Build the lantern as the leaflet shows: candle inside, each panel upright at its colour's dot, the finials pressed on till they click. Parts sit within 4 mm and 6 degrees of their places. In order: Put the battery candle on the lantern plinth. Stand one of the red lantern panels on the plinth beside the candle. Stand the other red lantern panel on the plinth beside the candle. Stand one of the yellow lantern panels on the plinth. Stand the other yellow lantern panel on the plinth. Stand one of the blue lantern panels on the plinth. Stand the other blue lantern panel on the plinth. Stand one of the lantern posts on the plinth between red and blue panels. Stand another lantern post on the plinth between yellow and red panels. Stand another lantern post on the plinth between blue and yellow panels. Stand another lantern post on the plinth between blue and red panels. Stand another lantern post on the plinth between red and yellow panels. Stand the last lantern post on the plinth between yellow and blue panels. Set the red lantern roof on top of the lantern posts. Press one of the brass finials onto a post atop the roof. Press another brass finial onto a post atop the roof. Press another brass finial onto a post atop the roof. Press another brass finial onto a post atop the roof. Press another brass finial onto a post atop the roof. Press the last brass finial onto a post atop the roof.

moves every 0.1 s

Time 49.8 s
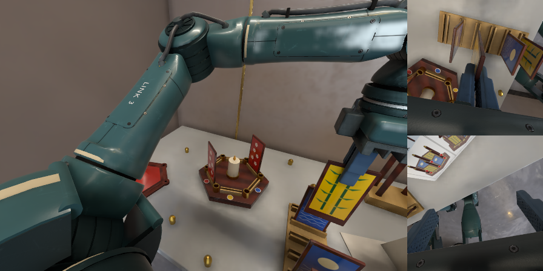C529 R596566242500600500571500430110e618527171 L563549301500600500452500412004e493501327 E545529

L493454517500498501500e491487494
L487462530500497500500e486492501
L483475541500496500500e480498508
L481485547500495500500e479502511
L480493549500495500500e479506512
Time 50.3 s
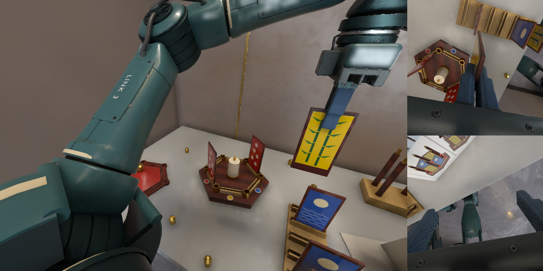C529 R596567242500600500571500430110e618527171 L556532318500600499458499409004e485498328 E545529

L479496549501495500500e480507512
L479496549501494500500e482507511
L479496550500494500500e484506509
L479497550500494500500e486502505
L480497550500494500500e489499501
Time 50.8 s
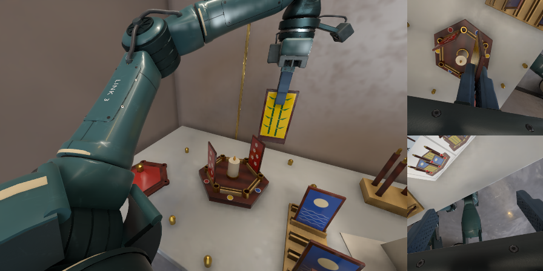C529 R596567242500600500571500430110e618527171 L545530345500600499467499405004e475501333 E545529

L480496549501495500500e493501502
L480498549501495500500e497505504
L480505549501495500500e498508506
L481513546500496500500e498511507
L485527535500497500500e493515510
